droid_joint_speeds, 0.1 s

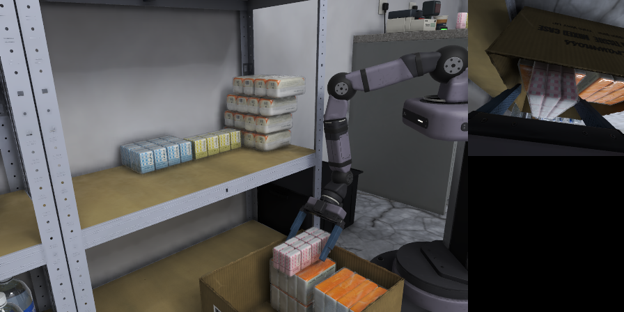R joints 14 95 94 -52 -49 -10, 464 68 230, 49 49 -72, -71 71 0, 128. Torso joints 479. Camera 577 1098 859, 10 -95 -29, -99 -9 -4

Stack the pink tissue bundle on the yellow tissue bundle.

[0.00, 0.06, -0.07, 0.00, 0.01, 0.01, 0.00, 0.000]
